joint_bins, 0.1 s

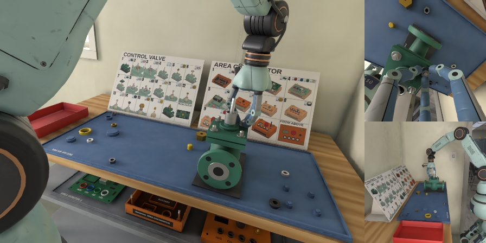R joints 28 22 93 5 58 58, 445 -231 1022, 0 1 -100, 4 -100 -1, 18, tips 0 -16 146, 15 9 146, -15 9 147. Torso joints 270. Base. Camera -106 -242 1238, 86 30 -41, 36 -93 6

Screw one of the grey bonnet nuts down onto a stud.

128 128 128 128 128 118 23 128 129 128 126 127 128 128 128 128 128 128 128 128
